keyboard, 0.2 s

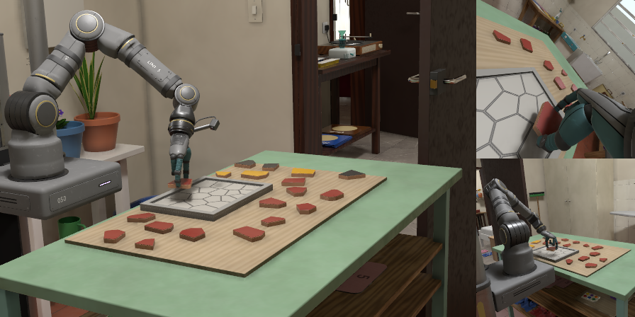R -159 483 1806, 0 100 -2, -25 -2 -97, 32, tips 13 8 104, 13 68 105, 5 38 53. Base. Camera 552, -1 23 97, 100 4 0

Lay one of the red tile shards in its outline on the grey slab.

> a2 f9 w9 e1 x15
